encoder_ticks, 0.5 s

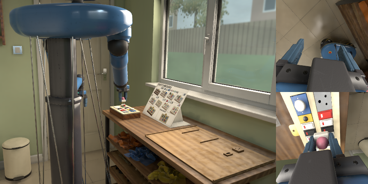R joints -21 44 57 0 -101 151, 637 2 131, 0 -1 -100, -77 63 0, 37. L joints 16 20 87 0 -108 -16, 536 352 75, 0 0 -100, 0 -100 0, 94. Torso joints 681. Base. Camera -1059 -745 548, 92 33 -18, 34 -94 2
1806,2548,2700,2046,895,3761,37,2235,2279,3043,2047,822,1861,94,681,0,0,2048

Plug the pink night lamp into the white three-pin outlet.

1811,2539,2720,2049,886,3757,0,2230,2275,3056,2045,816,1865,94,681,31,69,2048
